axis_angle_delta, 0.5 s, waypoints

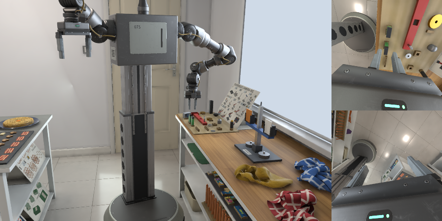R 460 -420 558, 0 0 -100, 48 -88 0, 110. L -74 399 137, 1 0 -100, 31 95 0, 29. Base. Camera 1603 -534 629, -89 38 -26, 40 92 0

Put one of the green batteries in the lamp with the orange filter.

right position: 0.0 0.0 0.0
left position: -4.4 1.0 -2.2; rotation: 0.00 0.00 1.00 4.5
base: 0.0 0.0 0.0
